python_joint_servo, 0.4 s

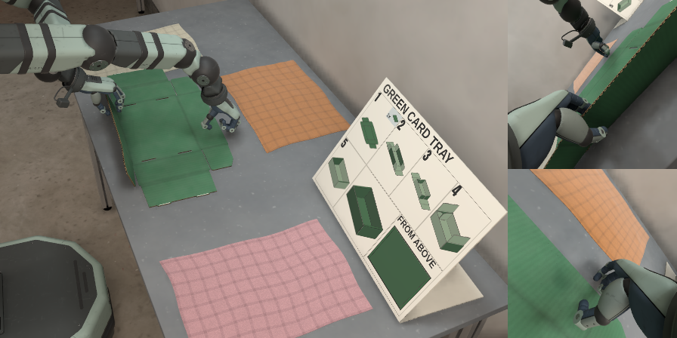R joints 80 -12 28 23 34 -31 -24, 626 -68 12, -34 0 -94, 94 1 -34, 25, tips 13 13 91, 13 65 91, 6 36 62, -9 34 56. L joints 43 31 95 123 58 95 -34, 380 67 38, 23 0 -97, -97 -4 -23, 17, tips 13 -23 104, 18 -52 105, 4 -52 105, -10 -53 102. Torso joints 795. Base. Camera 317 -1219 982, 25 69 -68, 95 -32 2
right.servo_j([1.388, -0.208, 0.481, 0.393, 0.602, -0.533, -0.411])
right.gripper.move(0.025)
right.move_thumb(0.013, 0.013, 0.091)
right.move_index(0.013, 0.065, 0.091)
right.move_middle(0.006, 0.036, 0.062)
right.move_ring(-0.009, 0.034, 0.056)
left.servo_j([0.758, 0.536, 1.654, 2.138, 1.021, 1.665, -0.594])
left.gripper.move(0.017)
left.move_thumb(0.013, -0.023, 0.104)
left.move_index(0.018, -0.052, 0.105)
left.move_middle(0.004, -0.052, 0.105)
left.move_ring(-0.010, -0.053, 0.102)
torso.move(0.795)
base.move(0.000, 0.000, 0.000)

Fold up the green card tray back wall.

left.gripper.move(0.002)
left.move_thumb(0.013, -0.029, 0.104)
left.move_index(0.018, -0.043, 0.106)
left.move_middle(0.004, -0.043, 0.106)
left.move_ring(-0.010, -0.044, 0.102)
